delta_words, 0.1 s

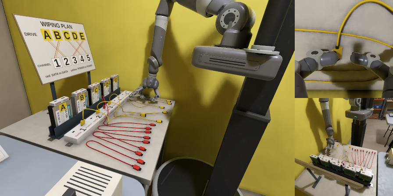R 36 427 974, -9 100 2, -97 -9 21, 20, tips 0 -22 157, 30 125 157, 0 21 160, -30 124 157. Base. Camera 454, 3 39 92, 100 -8 0

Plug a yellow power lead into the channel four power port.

R right 4 down 6 ccw 1 tipright 1 open 4t500496503i500500500m500500500r500500500 B500500500
